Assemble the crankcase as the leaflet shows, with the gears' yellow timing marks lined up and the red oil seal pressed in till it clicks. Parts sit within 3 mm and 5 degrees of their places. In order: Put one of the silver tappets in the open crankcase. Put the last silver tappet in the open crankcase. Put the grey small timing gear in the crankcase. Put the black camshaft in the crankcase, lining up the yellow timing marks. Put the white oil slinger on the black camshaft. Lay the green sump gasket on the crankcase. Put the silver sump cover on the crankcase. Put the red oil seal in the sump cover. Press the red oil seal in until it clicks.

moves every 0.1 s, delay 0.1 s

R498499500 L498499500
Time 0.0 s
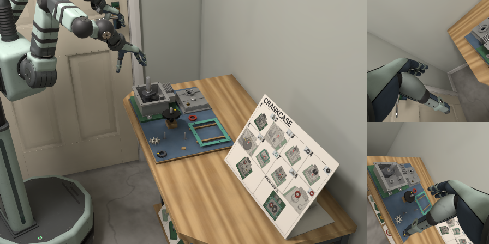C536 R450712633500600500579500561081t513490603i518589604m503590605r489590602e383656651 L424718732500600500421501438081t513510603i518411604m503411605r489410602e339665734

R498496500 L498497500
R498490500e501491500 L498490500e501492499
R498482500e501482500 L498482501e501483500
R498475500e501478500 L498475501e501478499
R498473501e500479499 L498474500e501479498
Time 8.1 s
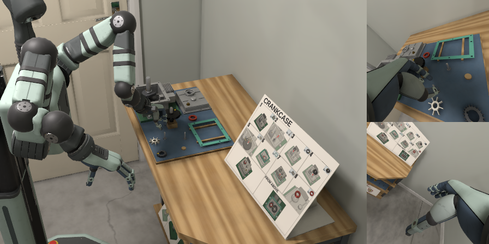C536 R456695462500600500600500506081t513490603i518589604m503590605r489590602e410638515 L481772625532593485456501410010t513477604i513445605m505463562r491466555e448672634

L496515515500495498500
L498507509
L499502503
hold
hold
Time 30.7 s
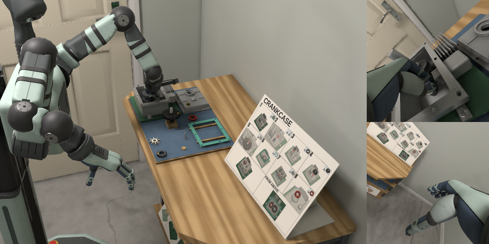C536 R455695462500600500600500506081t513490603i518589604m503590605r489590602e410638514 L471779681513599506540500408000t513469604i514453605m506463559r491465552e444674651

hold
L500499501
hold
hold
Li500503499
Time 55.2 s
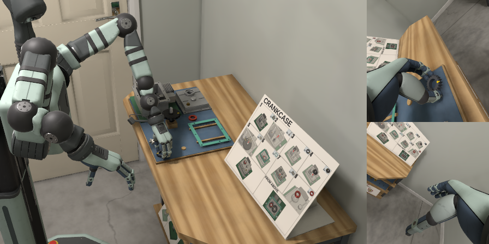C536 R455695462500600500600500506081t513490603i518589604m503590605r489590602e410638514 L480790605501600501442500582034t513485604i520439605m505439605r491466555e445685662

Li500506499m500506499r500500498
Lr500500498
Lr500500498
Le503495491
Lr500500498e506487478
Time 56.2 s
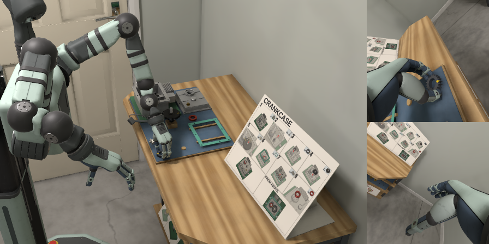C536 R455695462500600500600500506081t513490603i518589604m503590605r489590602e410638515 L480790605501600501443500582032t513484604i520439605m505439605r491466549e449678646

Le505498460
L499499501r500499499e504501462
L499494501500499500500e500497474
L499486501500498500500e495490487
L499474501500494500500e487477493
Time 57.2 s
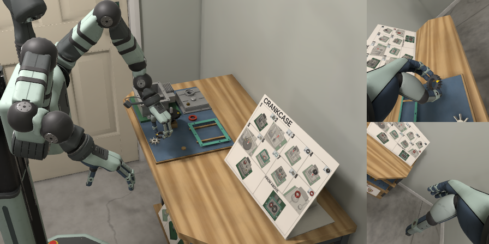C536 R455695462500600500600500506081t513490603i518589604m503590605r489590602e410638515 L479764607501600501423500563032t513484604i520439605m505439605r491464547e436657622

L491460543500472501500
L490473554500470501500
L489485559500469500500e482491499
L488493561500469500500e492496499
L488498561501469500500
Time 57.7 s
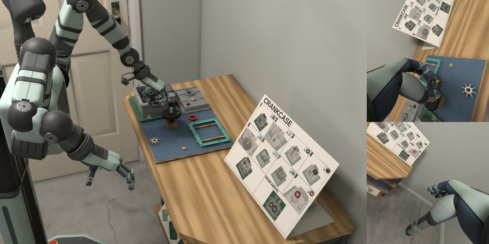C536 R455694462500600500600500506081t513490603i518589604m503590605r489590602e411638515 L474748633500600500401500513032t513484604i520439605m505439605r491464547e417643621

L487499561501469500500
L487499562500470500500
L487500562500471500500
L487500563501472500500
L488499561501474500500
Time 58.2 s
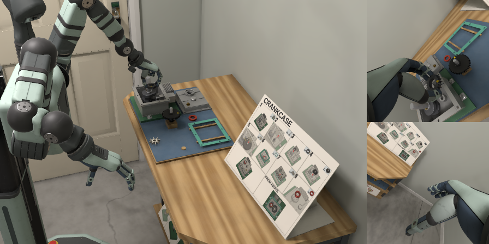C536 R455695462500600500600500506081t513490603i518589604m503590605r489590602e411638514 L468748666500600500409500459032t513484604i520439605m505439605r491464547e417643627

L488499557501478500500
L489501552501481500500
L492506538500486500500
L495512520500492500500
L497510508501496500500
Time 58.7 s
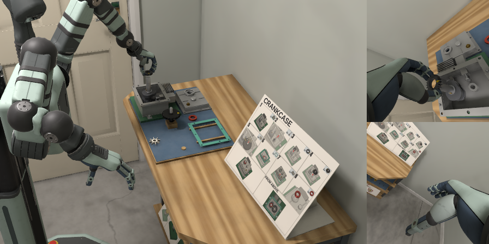C536 R455694462500600500600500506081t513490603i518589604m503590605r489590602e410638514 L462750691500600500429500430032t513484604i520439605m505439605r491464547e421646638

hold
hold
hold
hold
hold
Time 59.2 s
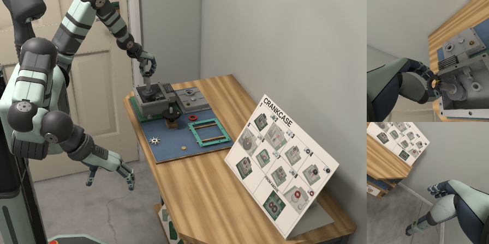C536 R455695462500600500600500506081t513490603i518589604m503590605r489590602e410638514 L462752692500600501430500428032t513484604i520439605m505439605r491464547e423648640

L499505501501501500500
L499510501502501500500
L499511500
L499510500
L498514501
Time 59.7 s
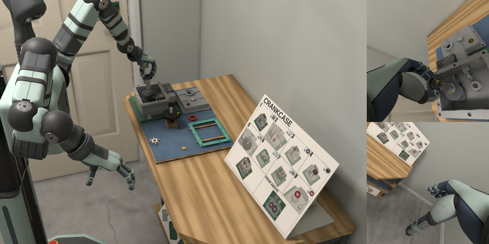C536 R456695462500600500600500506081t513490603i518589604m503590605r489590602e410638514 L462756693500600503430502429032t513484604i520439605m505439605r491464547e425649641

L499519501
L499523500
L499525500
L499520500
L499513500
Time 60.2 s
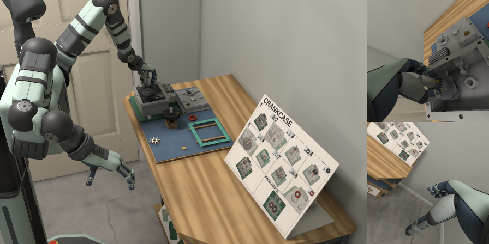C536 R456695462500600500600500506081t513490603i518589604m503590605r489590602e410638514 L462767693500600502430501429032t513484604i520439605m505439605r491464547e432656646

L499509500
L499508500
L499506500
L499502500
hold
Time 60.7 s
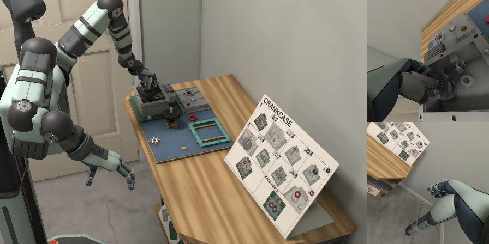C536 R455695462500600500600500506081t513490603i518589604m503590605r489590602e410638514 L462772693500600503430502429032t513484604i520439605m505439605r491464547e435660648

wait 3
Lt501495499i499503500m500503499
Lt500501500i500501500m500501500
Li500499500m500499500
hold
Lt500501500i500499500m500499500
Li500498500m500498500
Lt500503500i500497500m500496500
Li500497500
Lt500501500m500497500r500501504
Lr500502505
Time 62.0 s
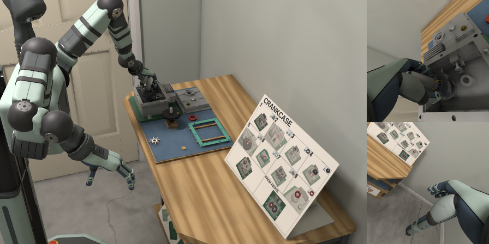C536 R455695462500600500600500506081t513490603i518589604m503590605r489590602e410638514 L462772693500600503430502429041t513488604i520435605m505434606r491464547e435660648

Li500499500r500502506
Lr500501504
Lr500500503
hold
hold
L499489500t500503500i500496500m500497500r500500501
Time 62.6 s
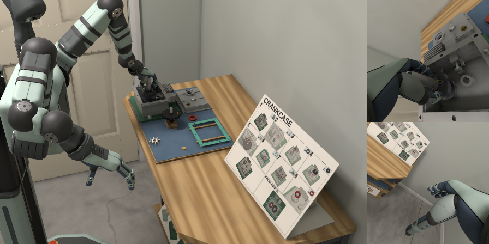C536 R455695462500600500600500506081t513490603i518589604m503590605r489590602e410638514 L462772693500600503430502429042t513488604i520434605m505433606r491466555e435660648

L499477500t500507500i500493500m500493500
L499465500t500510500i500490500m500491500
L500462497t500511500i500489500m500489500
L506474486t500511500i500489500m500489500e492487472
L514492473500499500500t500511500i500490500m500489500
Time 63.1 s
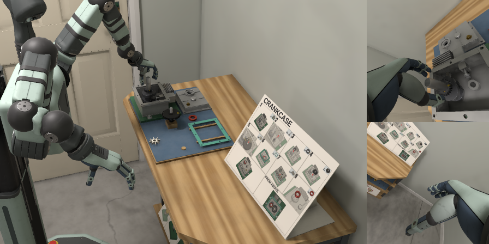C536 R455694462500600500600500506081t513490603i518589604m503590605r489590602e410638514 L463759692500600503430502429061t513497604i520423605m505424606r491466556e428652643

L523508461500498501500t500510499i499492499m500490500
L528516454499497500500
L529519450499497500500i500498499e519518459
L528519450499497500500e512514474
L525518454500497500500e509512486
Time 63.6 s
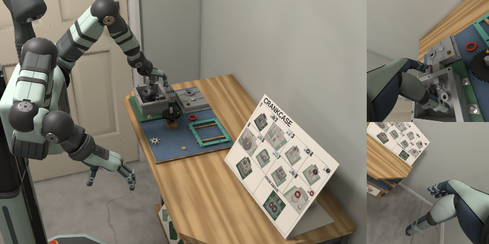C536 R456695462500600500600500506081t513490603i518589604m503590605r489590602e411638515 L475762672500600502432501426081t513510603i520412605m505410606r491466556e435656622

L523516460500497499500e509511494
L518512470e509509500
L512508480e507506504
L506504490e504503503
L501501497
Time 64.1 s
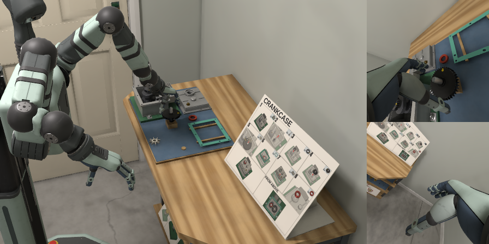C536 R456695462500600500600500506081t513490603i518589604m503590605r489590602e410638515 L486770652500600501435501424081t513511603i520411604m505410606r491466556e439661619

hold
hold
hold
hold
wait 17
L501507501499499500500t500494501i500505501m500502499
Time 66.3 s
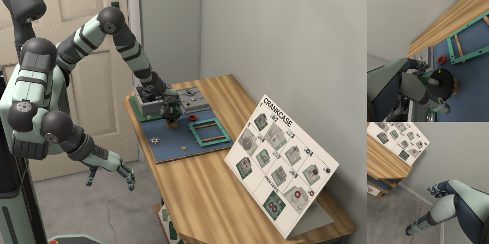C536 R455695462500600500600500506081t513490603i518589604m503590605r489590602e410638514 L487770651500600501435501424081t513511603i520411604m505410606r491466556e440661619

L502513502499499499500t500491501i500509501m500505499
L502515502t500491501i500508501m500505500
L500512501t500494500i500506500m500505500
L499507501i500501500m500506500
Lt500499500
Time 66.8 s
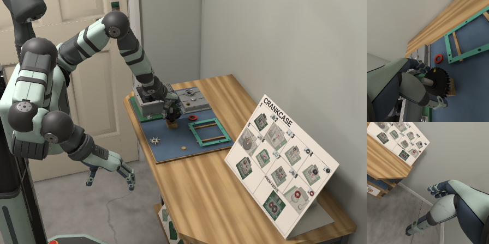C536 R456695462500600500600500506081t513490603i518589604m503590605r489590602e410638514 L488776652501600501436501423073t513503604i520419605m505416605r491466556e443665620

Lt500497500i500503500m500501500
Lt500490501i499507501m500503500r500500499
Lt500482501i499509501m500506500r500500497
Lt500478500i499511501m500509500
hold
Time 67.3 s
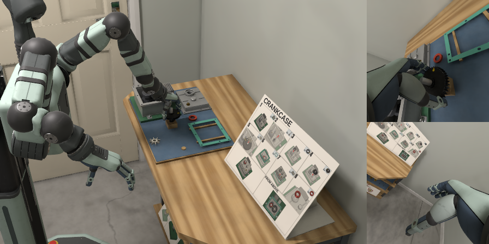C536 R455695462500600500600500506081t513490603i518589604m503590605r489590602e410638514 L488776652501600501436501423070t513501604i520419605m505418605r491466554e444666620

Lt501479500i500512501r500500498
Lm500509500r500500498
Lr500500498
hold
Lr500500498
L499495500
L499486500
L499477501500497500500m499509500r500499498
